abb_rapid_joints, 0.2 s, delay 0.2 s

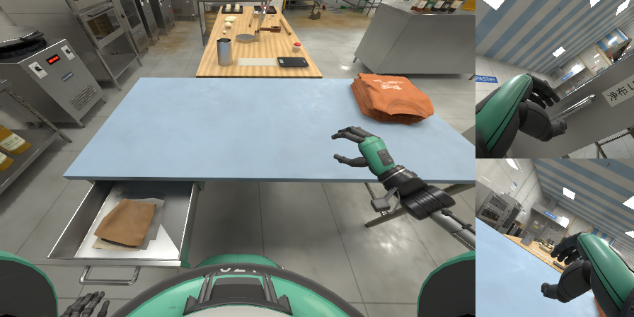R joints -43 54 23 123 12 12 43, 441 -312 964, 72 32 -62, 59 18 78, 49, tips 15 15 124, 21 79 126, 4 79 126, -12 80 122, -28 82 109. L joints -44 49 -46 71 59 108 -11, 63 377 745, 91 -1 -42, -42 -1 -91, 35, tips 15 -22 124, 21 -71 125, 4 -72 125, -13 -72 121, -27 -74 109. Torso joints 288. Base. Head 0 48. Camera 112 0 1335, 61 0 -79, 0 -100 0
T_ROB_R: MoveAbsJ [-43.2,53.6,23.1,122.7,12.5,11.9,43.4], vmax, fine, tool0;
T_ROB_R: g_MoveTo 49.3;
T_ROB_R: Set_thumb [14.5,14.9,124.5];
T_ROB_R: Set_index [21.2,78.8,125.6];
T_ROB_R: Set_middle [3.7,79.4,125.6];
T_ROB_R: Set_ring [-12.5,79.6,121.9];
T_ROB_R: Set_little [-27.8,81.7,109.4];
T_ROB_L: MoveAbsJ [-43.9,49.4,-45.6,70.5,58.6,108.1,-10.6], vmax, fine, tool0;
T_ROB_L: g_MoveTo 34.5;
T_ROB_L: Set_thumb [14.9,-22.0,124.4];
T_ROB_L: Set_index [20.9,-71.4,125.2];
T_ROB_L: Set_middle [4.1,-71.6,125.3];
T_ROB_L: Set_ring [-12.8,-72.2,121.4];
T_ROB_L: Set_little [-27.3,-74.1,109.2];
Set_torso [287.6];
Set_base [0.0,0.0,0.0];
Set_head [0.0,48.0];

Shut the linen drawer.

T_ROB_R: g_MoveTo 49.1;
T_ROB_R: Set_thumb [14.6,14.6,124.5];
T_ROB_R: Set_index [21.1,78.4,125.6];
T_ROB_R: Set_middle [3.7,79.5,125.6];
T_ROB_R: Set_ring [-12.4,79.0,121.9];
T_ROB_R: Set_little [-27.0,81.2,109.3];
T_ROB_L: MoveAbsJ [-40.6,48.7,-44.9,69.9,58.8,104.5,-9.9], vmax, fine, tool0;
T_ROB_L: g_MoveTo 28.5;
T_ROB_L: Set_thumb [15.0,-25.3,124.4];
T_ROB_L: Set_index [20.9,-68.7,125.2];
T_ROB_L: Set_middle [4.1,-69.6,125.3];
T_ROB_L: Set_ring [-12.8,-70.2,121.4];
T_ROB_L: Set_little [-27.3,-71.2,109.2];
Set_base [-0.2,0.0,0.0];
